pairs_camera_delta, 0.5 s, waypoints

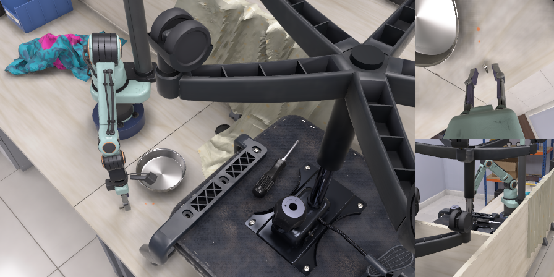R -230 173 1175, 0 61 80, 24 77 -59, 31. Camera 1828, 0 -61 -79

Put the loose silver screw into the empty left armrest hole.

position x=+1 y=+17 z=+22 rotation rx=+0.0 ry=-0.7 rz=-1.1
